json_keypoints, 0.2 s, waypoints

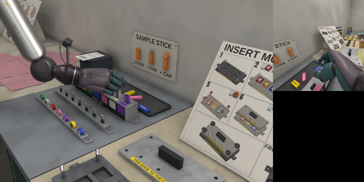R 610 -77 98, 81 7 -59, 30 -90 31, 13, tips 15 27 124, 15 67 126, 7 43 74, -10 40 66, -21 39 60. Base. Camera 145 -735 447, 58 70 -42, 78 -63 1
{"arm": {"points": [513.1, -84.6, 168.2, 605.0, -61.7, 92.7, 614.8, -91.6, 102.8], "thumb": [14.9, 27.1, 124.3], "index": [15.1, 67.1, 125.7], "middle": [6.5, 43.3, 73.8], "ring": [-9.8, 39.9, 65.9], "little": [-21.1, 39.1, 59.7]}, "base": [0.0, 0.0, 0.000]}

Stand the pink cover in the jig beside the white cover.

{"arm": {"points": [528.2, -84.1, 173.8, 611.6, -60.2, 89.3, 626.4, -86.4, 102.9], "thumb": [14.8, 27.3, 124.3], "index": [15.0, 66.8, 125.7], "middle": [6.5, 43.4, 74.1], "ring": [-9.9, 39.9, 65.6], "little": [-21.0, 39.2, 60.0]}, "base": [0.0, -0.1, 0.000]}
